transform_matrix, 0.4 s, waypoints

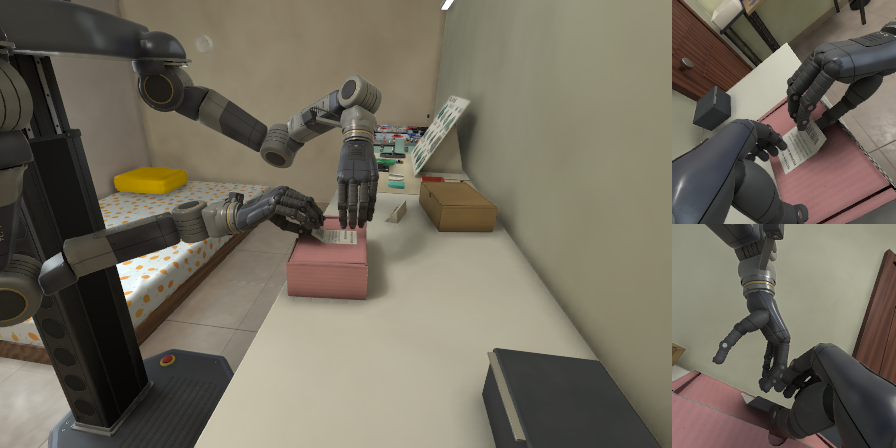R 497 -13 895, 88 9 -47, 48 -8 88, 15, tips 15 30 125, 21 61 126, 4 61 126, -12 61 121, -27 63 109. L 554 39 903, -1 7 -100, -9 99 7, 70, tips 15 -4 124, 21 -89 125, 4 -90 125, -12 -89 122, -27 -92 108. Base. Camera 636 -590 1149, -15 91 -39, 99 17 1
right matrix: -0.047 0.475 0.879 0.497 0.992 -0.078 0.095 -0.013 0.113 0.877 -0.468 0.895; gripper: 0.015; thumb: 0.015 0.030 0.125; index: 0.021 0.061 0.126; middle: 0.004 0.061 0.126; ring: -0.012 0.061 0.121; little: -0.027 0.063 0.109
left matrix: -0.996 -0.093 -0.006 0.554 -0.093 0.993 0.072 0.039 -0.001 0.072 -0.997 0.903; gripper: 0.070; thumb: 0.015 -0.004 0.124; index: 0.021 -0.089 0.125; middle: 0.004 -0.090 0.125; ring: -0.012 -0.089 0.122; little: -0.027 -0.092 0.108
base: 0.000 0.000 0.000

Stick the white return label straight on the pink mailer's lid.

right matrix: -0.015 0.473 0.881 0.496 0.993 -0.092 0.067 -0.011 0.113 0.876 -0.469 0.895; thumb: 0.014 0.030 0.125; index: 0.020 0.062 0.127; ring: -0.013 0.062 0.122
left matrix: -0.996 -0.093 -0.006 0.555 -0.093 0.993 0.072 0.040 -0.001 0.072 -0.997 0.903; middle: 0.004 -0.089 0.125
